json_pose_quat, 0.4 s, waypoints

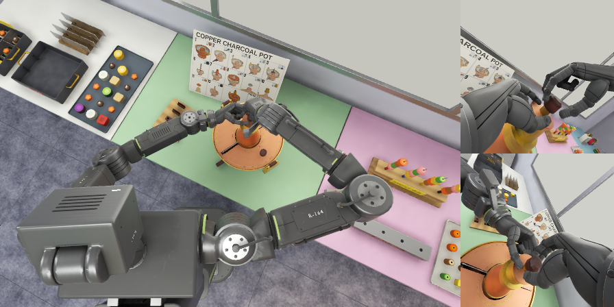R 455 -273 364, -2 -1 -100, 92 38 -2, 28, tips 16 18 104, 20 59 105, 4 59 105, -8 36 47, -18 35 43. L 461 -263 333, -43 -90 -4, -90 43 -1, 15, tips 18 -21 104, 16 -60 106, 5 -37 62, -8 -34 55, -17 -33 49. Base. Camera 92 -200 1228, 26 0 -96, -1 -100 0
{"right": {"position": [0.455, -0.273, 0.364], "rotation": [0.005, -0.556, -0.831, 0.009], "gripper": 0.028, "thumb": [0.016, 0.018, 0.104], "index": [0.020, 0.059, 0.105], "middle": [0.004, 0.059, 0.105], "ring": [-0.008, 0.036, 0.047], "little": [-0.018, 0.035, 0.043]}, "left": {"position": [0.461, -0.263, 0.333], "rotation": [0.584, 0.381, -0.613, 0.371], "gripper": 0.015, "thumb": [0.018, -0.021, 0.104], "index": [0.016, -0.060, 0.106], "middle": [0.005, -0.037, 0.062], "ring": [-0.008, -0.034, 0.055], "little": [-0.017, -0.033, 0.049]}, "base": [0.000, 0.000, 0.000]}

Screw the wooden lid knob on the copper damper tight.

{"right": {"position": [0.458, -0.273, 0.366], "rotation": [0.000, -0.311, -0.951, -0.002], "middle": [0.004, 0.060, 0.105], "ring": [-0.008, 0.036, 0.048], "little": [-0.018, 0.034, 0.043]}, "left": {"position": [0.462, -0.263, 0.325], "rotation": [0.584, 0.387, -0.613, 0.366], "gripper": 0.016, "thumb": [0.013, -0.020, 0.105], "index": [0.012, -0.060, 0.105], "middle": [0.005, -0.037, 0.061], "ring": [-0.008, -0.034, 0.054], "little": [-0.018, -0.033, 0.048]}}
